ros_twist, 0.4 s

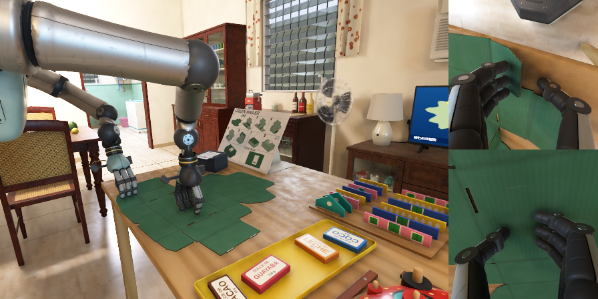R 503 -44 19, 0 -1 -100, -7 100 -1, 36, tips 0 -29 144, 23 25 145, 0 25 145, -23 25 145. L 354 193 30, 4 -37 -93, -10 92 -38, 40, tips 0 30 145, 23 -28 147, 0 -28 147, -23 -28 147. Base. Camera 151 -751 411, 55 80 -25, 82 -58 -4

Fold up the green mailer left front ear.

right_twist: {linear: {x: 0.000, y: 0.000, z: 0.000}, angular: {x: 0.00, y: 0.00, z: 0.00}}
right_gripper: {position: 0.039}
right_thumb: {thumb_x: 0.000, thumb_y: 0.000, thumb_z: 0.000}
right_index: {index_x: 0.000, index_y: 0.000, index_z: 0.000}
right_middle: {middle_x: 0.000, middle_y: 0.000, middle_z: 0.000}
right_ring: {ring_x: 0.000, ring_y: 0.000, ring_z: 0.000}
left_twist: {linear: {x: 0.007, y: -0.077, z: -0.007}, angular: {x: 0.57, y: 0.08, z: 0.00}}
left_gripper: {position: 0.040}
left_thumb: {thumb_x: 0.000, thumb_y: 0.000, thumb_z: 0.000}
left_index: {index_x: 0.000, index_y: 0.000, index_z: 0.000}
left_middle: {middle_x: 0.000, middle_y: 0.000, middle_z: 0.000}
left_ring: {ring_x: 0.000, ring_y: 0.000, ring_z: 0.000}
cmd_vel: {linear: {x: 0.000, y: 0.000}, angular: {z: 0.002}}
